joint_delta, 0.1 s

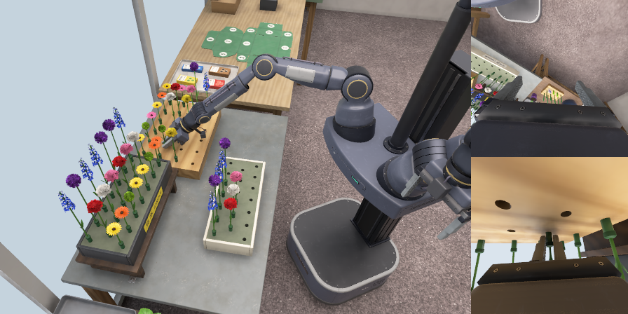R joints 32 76 13 46 -50 7 14, 755 -460 818, 73 -14 -67, 18 98 0, 14. L joints -26 -22 -25 100 -29 88 -1, 301 369 1235, 19 0 -98, 0 100 0, 110. Torso joints 577. Base. Camera 865 609 1914, -25 -61 -75, -93 37 1

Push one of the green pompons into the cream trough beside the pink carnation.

R503474516522455513538499 L500500500499500501500500 B500500500
